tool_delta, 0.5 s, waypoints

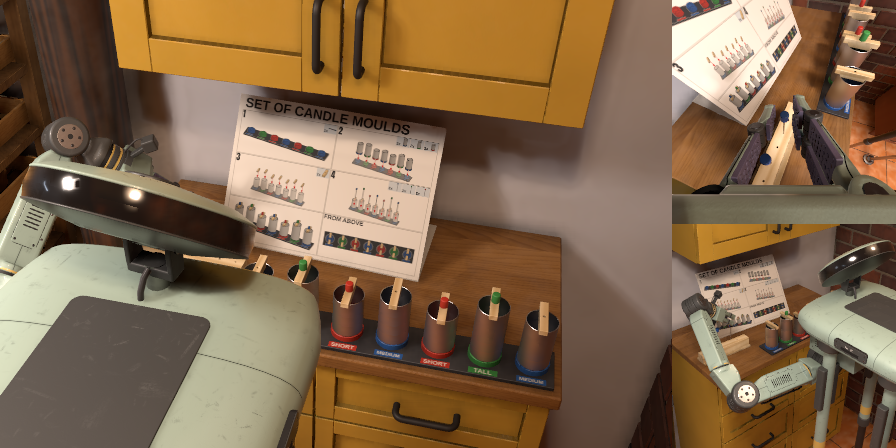R -247 851 1184, 79 61 11, 13 1 -99, 22. Camera 1017, 2 60 80, 100 -3 0

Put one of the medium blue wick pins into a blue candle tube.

R490500524500500500500
